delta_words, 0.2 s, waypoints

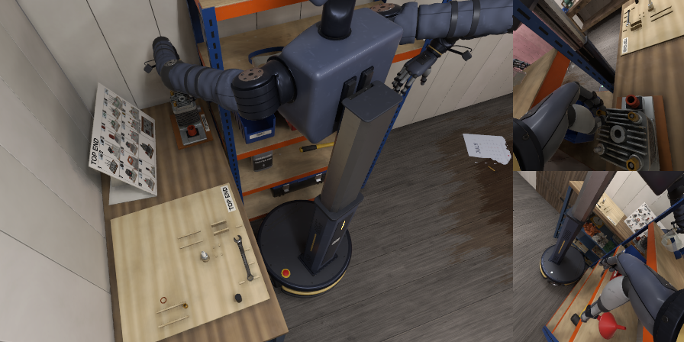R 569 893 965, 0 100 0, -88 0 -47, 96, tips 15 -12 123, 21 106 124, 4 106 125, -13 107 122, -28 104 102. L -310 947 999, 1 100 2, -78 0 62, 4, tips 16 -36 124, 24 -56 125, 6 -53 124, -10 -42 57, -21 -40 52. Base. Camera 1135, -3 83 55, 100 4 0

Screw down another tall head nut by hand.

R right 1 near 1 tipaway 0t500500500i500500500m500500500r500500500 L right 1 up 2 near 1 tipnear 1 cw 12 tipleft 1 close 4t500485495i498508497m500503498r499499499l500499500 B500500500
